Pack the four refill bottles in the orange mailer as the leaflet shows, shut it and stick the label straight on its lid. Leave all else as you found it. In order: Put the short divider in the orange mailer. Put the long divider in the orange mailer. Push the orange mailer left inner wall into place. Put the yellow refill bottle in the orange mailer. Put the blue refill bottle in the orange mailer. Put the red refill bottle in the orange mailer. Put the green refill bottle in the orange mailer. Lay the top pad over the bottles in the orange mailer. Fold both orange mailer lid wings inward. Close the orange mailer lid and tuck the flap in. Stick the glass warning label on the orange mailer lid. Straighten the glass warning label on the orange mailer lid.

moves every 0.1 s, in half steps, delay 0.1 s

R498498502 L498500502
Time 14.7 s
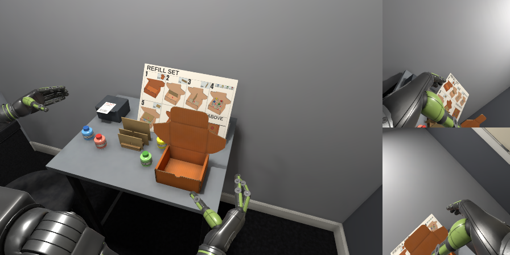C541 R519614330477499597594474522096t515488623i521606624m504606625r487607622l472604602e476689296 L381614424599492486487510401096t515512623i521394624m504394625r487393622l472396602e299684375

R498494502 L498494502
R498480502e500482500 L498482502e500484500
R498464502e500466500 L498466502e500466498
R498452502e502454498 L498454500e500456500
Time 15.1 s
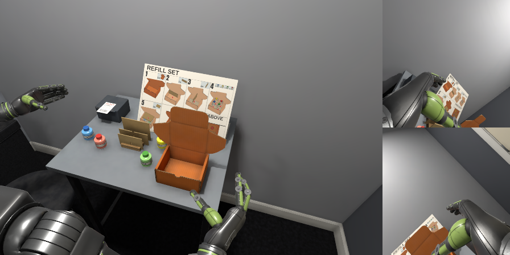C541 R519611330477499597594475522096t515488623i521606624m504606625r487607622l472604602e476688296 L381611424599492486487510401096t515512623i521394624m504394625r487393622l472396602e299682376

R498448502e506452497 L498450500e501454506
R498450500e506454497 L498450502e501454506
R498454500e502458498 L498456502e500458502
R498458502e500460500 L498460502e500460500
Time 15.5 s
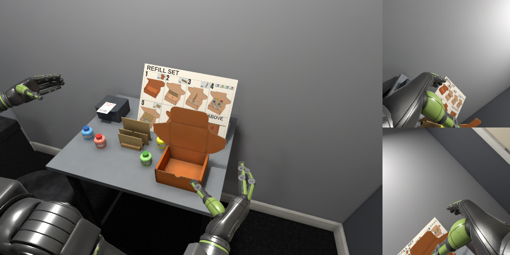C541 R518601330477500597594474522096t515488623i521606624m504606625r487607622l472604602e477678295 L381601424599492486487510401096t515512623i521394624m504394625r487393622l472396602e299672377

R498460502e498462502 L498462502e500462498
R498462502e498462502 L498462502e501462496
R498468502e492466503 L498468500e499466492
R498480502e491478505 L498482500e497478490
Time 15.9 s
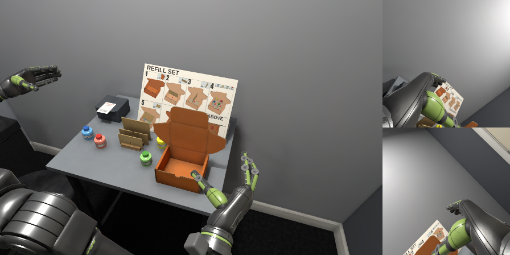C541 R519593330477500597594475522096t515488623i521606624m504606625r487607622l472604602e477669295 L381593424599492486487510401096t515512623i521394624m504394625r487393622l472396602e299664377

hold
R498498500
hold
hold
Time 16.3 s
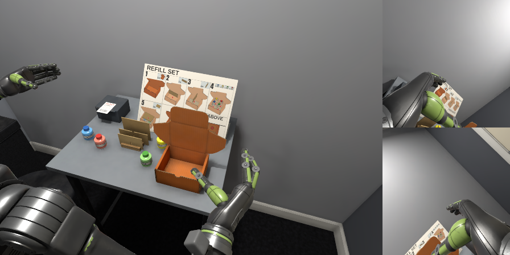C541 R519592330477499597594475522096t515488623i521606624m504606625r487607622l472604602e476667296 L381592424599492486487509401096t515512623i521394624m504394625r487393622l472396602e299661375

hold
B499496499
B496486496
B492473493
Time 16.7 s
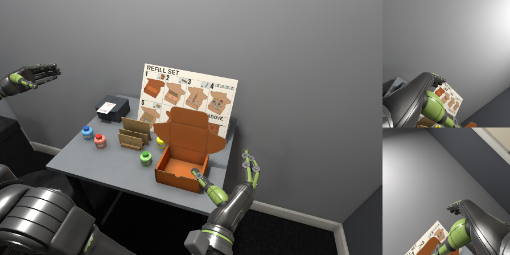C541 R519591330477500597594474522096t515488623i521606624m504606625r487607622l472604602e477667296 L381592424599492486487509401096t515512623i521394624m504394625r487393622l472396602e299661375

B488461490
B486452488
B484446486
B483444485
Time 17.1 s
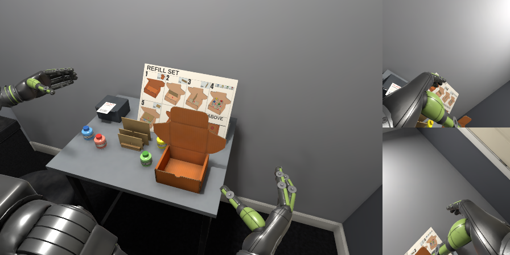C541 R536591316480499598595475519096t515488623i521606624m504606625r487607622l472604602e490667285 L402592414598492483484510402096t515512623i521394624m504394625r487393622l472396602e315661370

B484444485
B485449487
B487457489
B490467491
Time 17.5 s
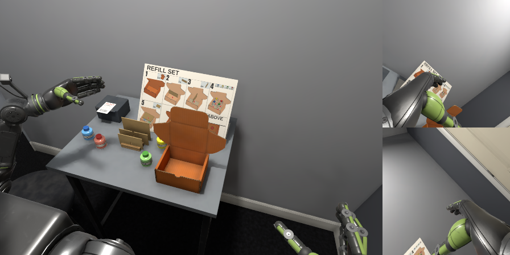C541 R558592297484499599596475515096t515488623i521606624m504606625r487607622l472604602e511667268 L428591401597492479480510403096t515512623i521394624m504394625r487393622l472396602e340661360

B494478494
hold
hold
hold
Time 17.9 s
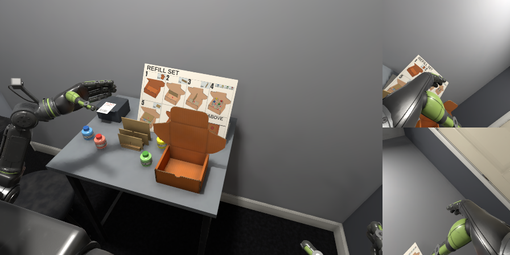C541 R565592291486499599596475514096t515488623i521606624m504606625r487607622l472604602e519667260 L436591396597492477478510403096t515512623i521394624m504394625r487393622l472396602e349661355

hold
hold
hold
hold
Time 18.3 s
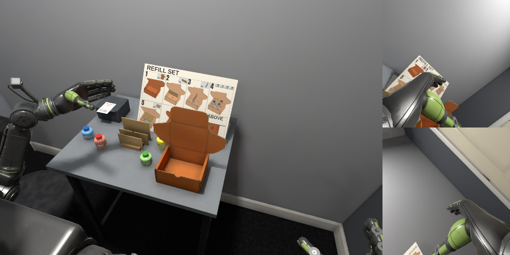C541 R564591291486499599596475514096t515488623i521606624m504606625r487607622l472604602e519667261 L435592397597492477478510403096t515512623i521394624m504394625r487393622l472396602e349661356

hold
hold
R498498502
R499500504
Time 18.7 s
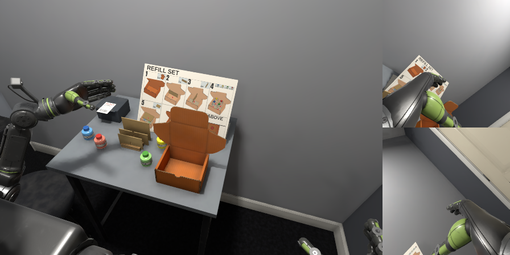C541 R564591291486499599596474514096t515488623i521606624m504606625r487607622l472604602e519667261 L435591397597492477478510403096t515512623i521394624m504394625r487393622l472396602e350661356

R499500510500498502500
R500502518498496502500
R499502526497494504500e504500515
R500504532497494504500e505500521
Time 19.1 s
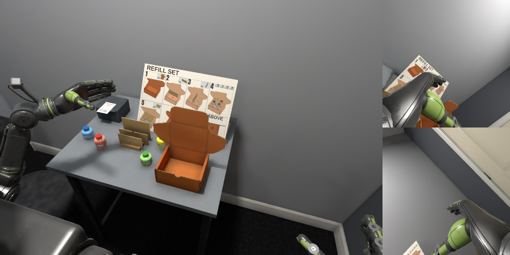C541 R565592294484500599596476516096t515488623i521606624m504606625r487607622l472604602e519667261 L435591397597492477478510403096t515512623i521394624m504394625r487393622l472396602e350661356

R499504540497492504500e503500521
R498506548497490506500e503500523
R495508554495490507500e504500527
R492508561495488507500e506500529
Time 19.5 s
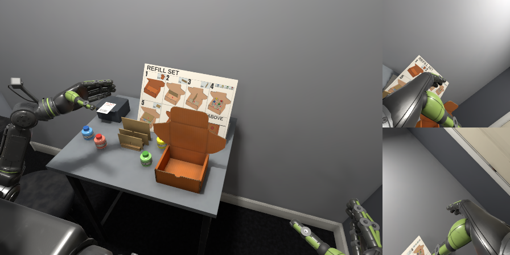C541 R564594303477501597595480522096t515488623i521606624m504606625r487607622l472604602e520667266 L435591397597492477478510403096t515512623i521394624m504394625r487393622l472396602e350661356

R489506567493486505500e506498533
R486506573493486505500e505496535
R481504578491486505500e505496537
R474502585491484505500e507494541
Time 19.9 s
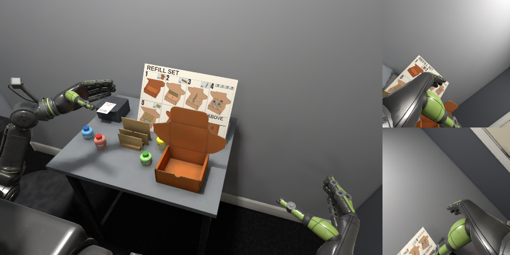C541 R562596318467505594593486533096t515488623i521606624m504606625r487607622l472604602e521666273 L435592397597492477478510403096t515512623i521394624m504394625r487393622l472396602e350661356

R468500589491482505500e506492545
R462500592490482503500e506490547
R453498593488482500500e506488549
R445494594488482498500e505486551
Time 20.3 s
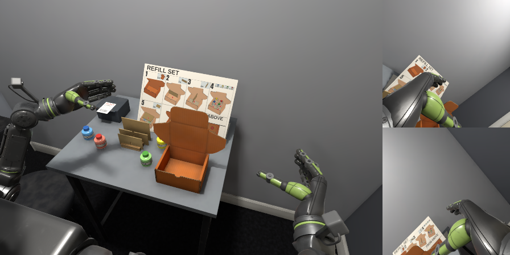C541 R555597337455511589588491546096t515488623i521606624m504606625r487607622l472604602e522665282 L435592397597492478478509403096t515512623i521394624m504394625r487393622l472396602e350661356

R439490593488482496500e505482551
R431490592486482496500e505480553
R424488589485482492500e505476555
R418486586487482490500e503474555
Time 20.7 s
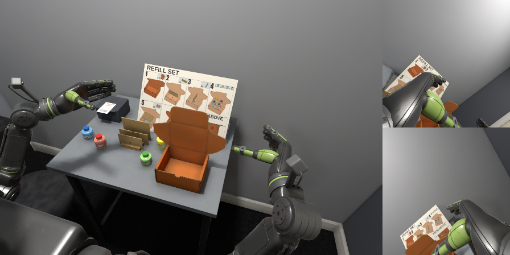C541 R543596355445519581582494557096t515488623i521606624m504606625r487607622l472604602e523661294 L435592397597492478478509403096t515512623i521394624m504394625r487393622l472396602e350661356

R412484583487484488500e501472555
R407486576486484486500e501468555
R402486570486486482500e501466553
R399486563489488480500
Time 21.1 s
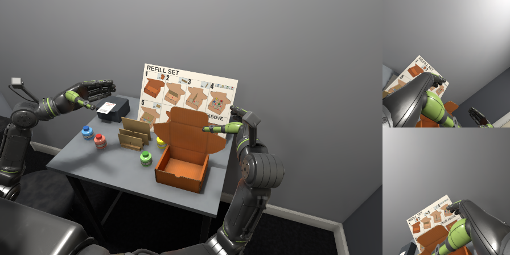C541 R522594374437534570572494569096t515488623i521606624m504606625r487607622l472604602e524655306 L435592397597492478478509403096t515512623i521394624m504394625r487393622l472396602e350661356

R396486557489488476500
R397490549489490474500
R399494543491492475500e496458546
R400496535494494473500e496456542
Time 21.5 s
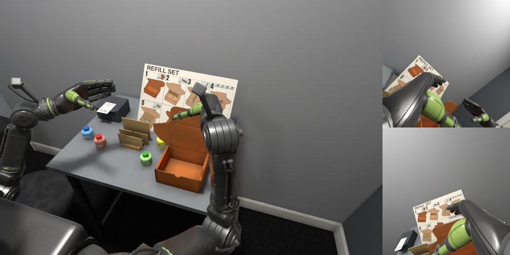C541 R500593386439551561565488575096t515488623i521606624m504606625r487607622l472604602e524646317 L435592397597492477478509403096t515512623i521394624m504394625r487393622l472396602e350661356

R405498530494494471500e496454542
R408502524496496469500e495452540
R415506519496498467500e495452536
R421508516498498467500e494452531
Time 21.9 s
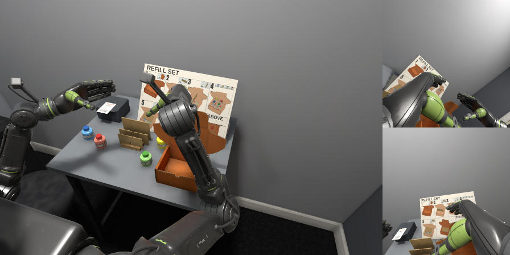C541 R480595393450566557559477578096t515488623i521606624m504606625r487607622l472604602e523636326 L435592397597492477478509403096t515512623i521394624m504394625r487393622l472396602e350661356

R428512513500500468500e492454529
R434516507502502468500e492454527
R443516504504502468500e495454524
R451516504504502468500e497454520
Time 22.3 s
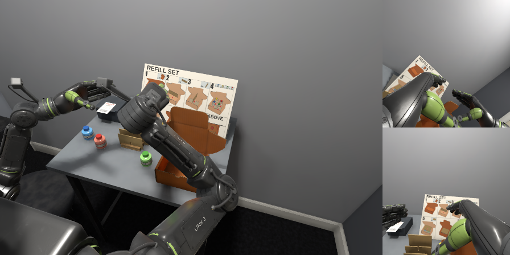C541 R466598396468575557552463577096t515488623i521606624m504606625r487607622l472604602e521626333 L435592397597492477478509403096t515512623i521394624m504394625r487393622l472396602e349661356

R457518502506502469500e494454517
R464518501508502471500e492458515
R469518502508502471500e494462513
R478516501508504473500e490458513
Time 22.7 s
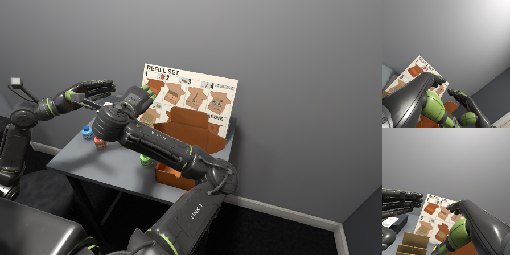C541 R458603397487578562544449574096t515488623i521606624m504606625r487607622l472604602e520616337 L435592397597492477478509403096t515512623i521394624m504394625r487393622l472396602e350661356

R484514500508504473500e495458509
R488514498507502475500e493464507
R490514499509502477500e495468505
R494514499509502479500e497470504
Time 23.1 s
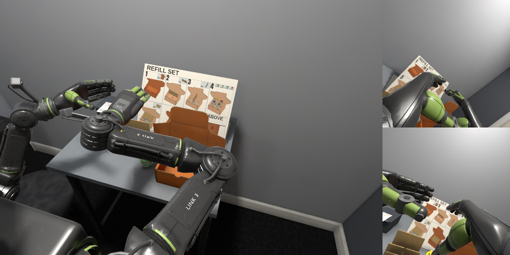C541 R455606398504575566534437570096t515488623i521606624m504606625r487607622l472604602e518608339 L435592397597492477478509403096t515512623i521394624m504394625r487393622l472396602e349661356

R498510500509502481500e496470503
R500508500506502483500e494476503
R500506498506502485500e494480503
R502506498506502487500e496478501
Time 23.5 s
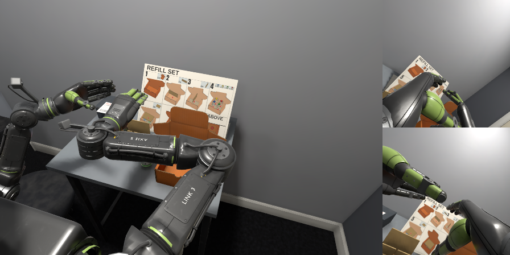C541 R455609398515569570525428565096t515488623i521606624m504606625r487607622l472604602e517602340 L435592397597492477478509403096t515512623i521394624m504394625r487393622l472396602e349661356

R502504498506502489500
R504502499505502491500e500486500
R504502499503502492500
R502500498
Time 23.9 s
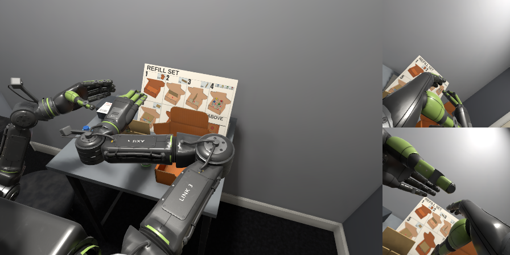C541 R456610399522565573520424562096t515488623i521606624m504606625r487607622l472604602e516598340 L435592397597492477478509403096t515512623i521394624m504394625r487393622l472396602e349661356

R500500498500500498500
hold
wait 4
R503496494
hold
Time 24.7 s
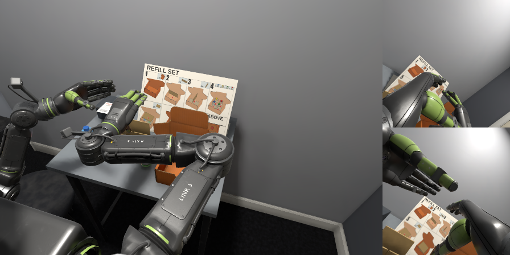C541 R456610399523565573519424562096t515488623i521606624m504606625r487607622l472604602e516597340 L435592397597492477478509403096t515512623i521394624m504394625r487393622l472396602e349661356

hold
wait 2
Li501500500r500508501l500501501
Li502500500m501500500r500538496l502520507
Lm502500500r502563471l505552499
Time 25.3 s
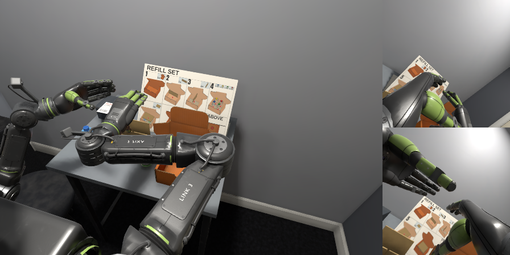C541 R456610398523565573519424562096t515488623i521606624m504606625r487607622l472604602e516597340 L435592397597492477478509403096t515512623i521394624m504394625r487395622l472396602e349661356

Li502500500r502555450l507563472
Lr502529451l505543452
Lr501506472
Ll500500481
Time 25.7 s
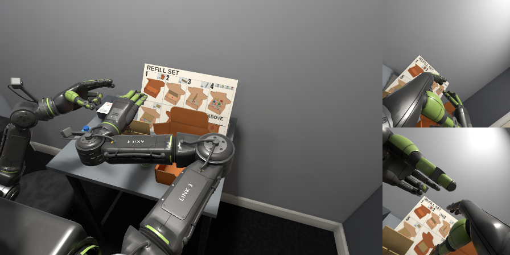C541 R456610398523565573519424562096t515488623i521606624m504606625r487607622l472604602e516597340 L435592397597492477478509403096t515512623i524395624m506394625r489460577l479461580e349661356

Lr501499497
Lr500500498l501500498
Ri501500500r500492501l500499501
Ri502500500m501500500r500462496l502480507 Lr500500499
Rm502500500r502437471l505448499
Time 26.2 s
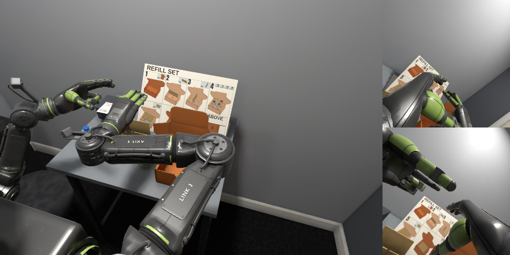C541 R456610398523565573519424562096t515488623i521606624m504606625r487605622l472604602e516597340 L435592397597492477478509403096t515512623i524395624m506394625r490460567l479461560e349661356

Ri502500500m502500500r502445450l507437472
Rr502472451l505457452
Rr501494471
Rl500500481
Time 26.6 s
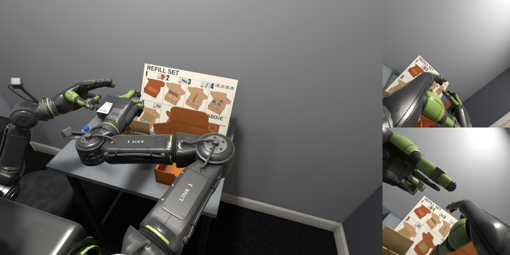C541 R456610398523565573519424562096t515488623i524605624m506606625r489540577l479539580e516597340 L435592397597492477478509403096t515512623i524395624m506394625r490460566l479461560e349661356

Rr500501497
R498502502498500500500t500511501i500485501m500488500r500501499l501500498 L496502501501500504500t500489501i500515501m500512500
R493508507494500501500t500512501 L487510510502500512500
R490514511489500505500t500513501i500487500m500488500e493502505 L478518517504498519500t500487501i500513500m500512500
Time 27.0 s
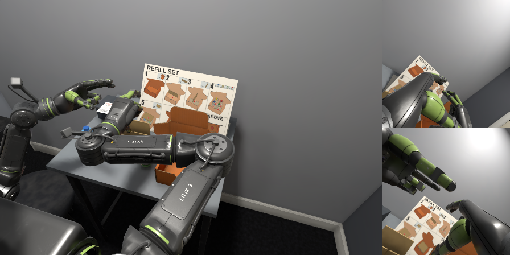C541 R456610399523565572519424562096t515490624i524602625m506604625r490540567l478539561e516597340 L435592398597493477478510403096t515510624i524398625m506396625r490460566l479461560e349661356

R490516511489500505500t500512500i500490500m500488500l500500499e491498505 L475520521505498521500t500488500i500510500m500512500
R490514511489500505500t500513500i500488500m500488500e493504505 L475522521507500523500t500487500i500512500m500512500
R490516513487500504500t500512500i500488500m500488500 L475522523507500523500t500488500i500512500m500512500
R490518515487500504500t500511500i500489500m500488500 L473522523507498523500t500489500i500511500m500512500
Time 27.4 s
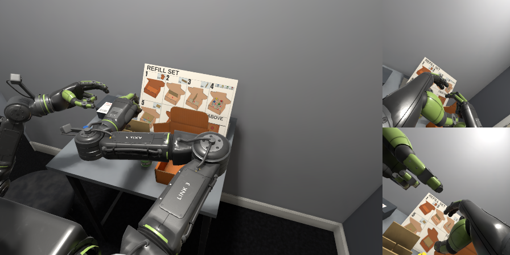C541 R454614401521571567522430568064t515507624i524584626m506587625r490541567l479539560e514598341 L430597402597508478477510403064t515493624i524416626m506413625r490460566l479461560e341656358

R490520515487500504500t500511500i500488500m500488500 L473524523507498525500t500489500i500512500m500512500
R490520515485500504500t500510500i500488500m500488500 L473524523507498525500t500490500i500512500m500512500
R490520515485498504500t500509500i500488500m500488500 L475524523505498525500t500491500i500512500m500512500
R490518515485498504500t500510500i500494500m500489500 L475522523505498525500t500490500i500506500m501510500
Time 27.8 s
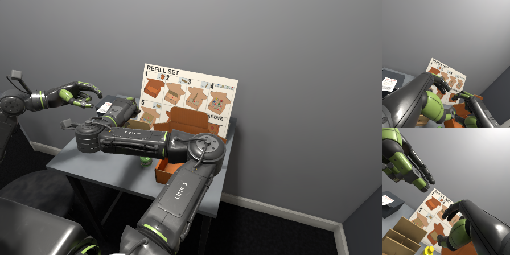C541 R451619405519578559524438575036t515520624i524569626m506572625r490541567l478539560e512600343 L423604408594527480477510403036t515480624i524431626m506428625r490460566l479461560e334650359

R488518515485500504500t500509500i500496500m500494500 L475522523507498525500t500490500i500504500m501505500
R488520515487500506500t500504500m500497500 L475524523507498525500t500497499i500503499m500502499l500500499
R490522515487500506500t500500499 L475524523507498525500t501488496i499508497m499507497r500500498l500500498
R490520515485500504500t500504499i499497499m500497499r500500499 L475524523507498523500t500498499i500502499m500502499r499500500l500500499
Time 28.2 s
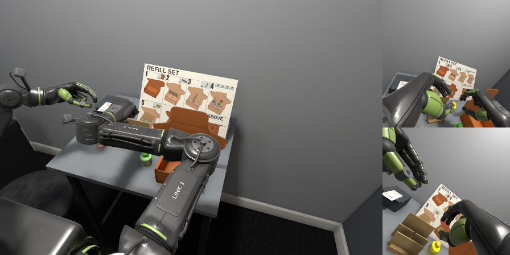C541 R449624408516585550525447581018t515530625i524562626m506563626r490541567l478539560e509602345 L417610414588544483476510403017t515470624i524438625m507437625r490460566l479461560e329645360

R490520517485500504500t500500499i500499500m500499500e485500508 L477524521507500523500t501490498i499504499m500505499r500500498l500500499
R490520517487500504500t500504499i500498499m500498499 L477524521505500525500t501487496i499505499m500506498r500500497l501500497
R490520515487500504500t501507498i500497499m500497498r500500497l501501498 L475522523505498525500t501485495i499506498
R490518515485500506500t501510498i499496499m500495498l501500497 L475522523507498525500t499508503i501494502m500496502r500500502l500500502
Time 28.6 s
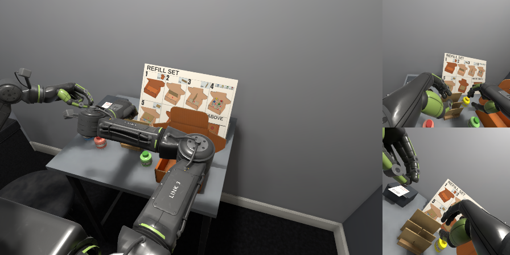C541 R446629412513590541527457586015t515531623i524560625m506561625r490540566l478539559e505603346 L411616419579560485475510404002t516460622i523444624m506443623r490460564l479461558e327641361

R488520515485500506500i499497499r500500497l501501497 L477524521507498525500r500500502l500500503
R490520515485500504500t500504499r500500497l501500498 L477524521507498525500r500499503
R490520517487500504500t499492503i501505501m500505502r500500502l500500502 L475524523507498523500
R490520517487500504500r500500502l500500502 L477524523507498523500m500499500r500500501
